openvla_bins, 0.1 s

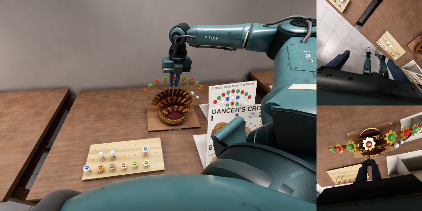R 71 -99 606, -2 71 71, 99 -6 9, 14. L -409 5 210, 0 70 72, 81 -42 41, 110. Base. Head -36 46. Camera 638, 0 -70 -72

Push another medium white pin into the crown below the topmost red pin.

131 126 130 128 128 128 0 128 128 128 128 128 128 255 128 128 128 128 128
